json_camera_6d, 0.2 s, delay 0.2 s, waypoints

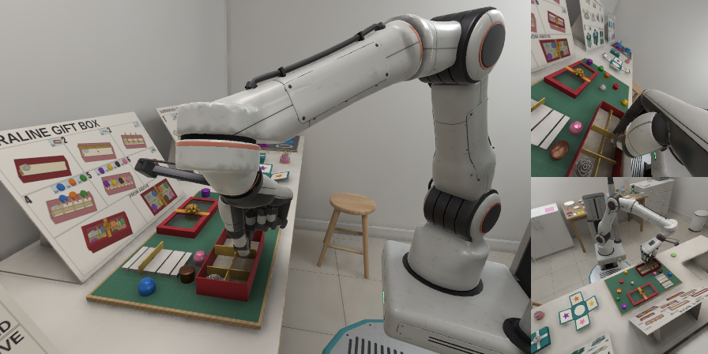R -39 135 511, -2 90 44, 28 -41 87, 0, tips 21 59 176, 24 75 178, 9 64 89, -14 61 79, -31 60 72. Base. Camera 358, 3 -94 -33
{"arm": {"position": [-0.039, 0.135, 0.511], "rotation": [-0.960, -0.143, 0.241, 0.279, -0.412, 0.868], "gripper": 0.000, "thumb": [0.021, 0.059, 0.176], "index": [0.024, 0.075, 0.178], "middle": [0.009, 0.064, 0.089], "ring": [-0.014, 0.061, 0.079], "little": [-0.031, 0.060, 0.072]}, "base": [0.000, 0.000, 0.000]}

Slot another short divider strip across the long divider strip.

{"arm": {"position": [-0.039, 0.145, 0.515], "rotation": [-0.962, -0.141, 0.233, 0.271, -0.412, 0.870], "gripper": 0.001, "thumb": [0.029, 0.093, 0.160], "index": [0.030, 0.041, 0.160], "middle": [0.009, 0.064, 0.089], "ring": [-0.014, 0.061, 0.079], "little": [-0.031, 0.060, 0.072]}, "base": [0.001, 0.000, 0.000]}
